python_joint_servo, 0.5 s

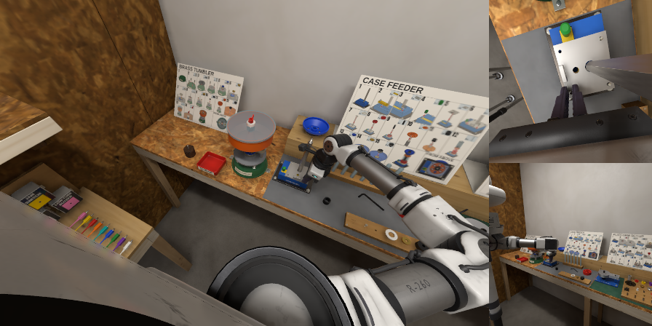R joints 63 87 -100 104 92 -73 -43, 730 -50 60, 3 19 -98, 99 -11 1, 9. Torso joints 665. Base. Camera 241 29 670, 60 24 -77, 37 -93 0
arm.servo_j([1.096, 1.516, -1.742, 1.816, 1.599, -1.270, -0.755])
arm.gripper.move(0.009)
torso.move(0.665)
base.move(0.000, 0.000, 0.000)

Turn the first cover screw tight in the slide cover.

arm.servo_j([1.116, 1.527, -1.760, 1.949, 1.352, -1.247, 0.553])
arm.gripper.move(0.006)
